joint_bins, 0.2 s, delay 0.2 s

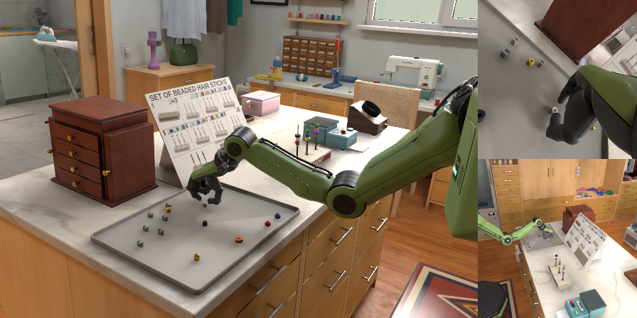R joints 37 11 75 -76 7, 668 -281 14, -2 -8 -100, 98 -22 0, 10, tips 18 29 106, 17 65 108, 6 43 74, -10 40 66. Torso joints 711. Base. Camera 279 697 551, 27 -89 -36, -95 -31 4

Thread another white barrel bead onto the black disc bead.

128 128 128 129 128 28 128 128 128 128 128 128 128 128 128 128 128 128 128 128 128 128
